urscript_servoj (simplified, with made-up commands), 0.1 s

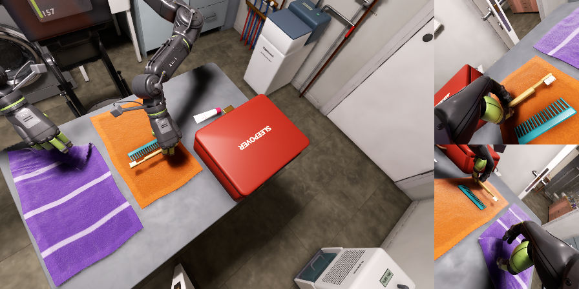R joints 72 67 -79 132 50 -69 59, 423 -217 99, -1 1 -100, 98 18 0, 40, tips 15 19 124, 24 75 125, 7 74 125, -10 40 66, -21 39 60. L joints 76 19 -84 81 44 -70 63, 601 29 61, 0 0 -100, -100 8 0, 6, tips 15 -34 124, 23 -55 125, 7 -54 125, -10 -42 56, -22 -41 51. Torso joints 430. Base. Camera 890 -112 737, -26 39 -88, 62 77 16
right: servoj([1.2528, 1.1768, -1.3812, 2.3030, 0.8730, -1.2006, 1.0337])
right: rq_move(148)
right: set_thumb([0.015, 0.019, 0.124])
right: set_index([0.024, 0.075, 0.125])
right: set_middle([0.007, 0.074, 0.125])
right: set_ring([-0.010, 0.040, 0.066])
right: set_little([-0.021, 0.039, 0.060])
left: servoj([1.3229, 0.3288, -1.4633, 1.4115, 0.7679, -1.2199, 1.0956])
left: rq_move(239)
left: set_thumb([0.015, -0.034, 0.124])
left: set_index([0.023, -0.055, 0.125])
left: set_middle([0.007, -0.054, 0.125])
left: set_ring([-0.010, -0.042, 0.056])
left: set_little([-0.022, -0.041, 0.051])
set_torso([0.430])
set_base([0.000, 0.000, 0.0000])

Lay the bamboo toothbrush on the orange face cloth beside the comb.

right: set_middle([0.006, 0.074, 0.125])
left: servoj([1.2732, 0.3098, -1.4774, 1.3740, 0.7164, -1.1751, 1.1141])
left: rq_move(255)
left: set_thumb([0.016, -0.051, 0.118])
left: set_index([0.022, -0.047, 0.122])
left: set_middle([0.006, -0.045, 0.121])
left: set_little([-0.021, -0.041, 0.051])
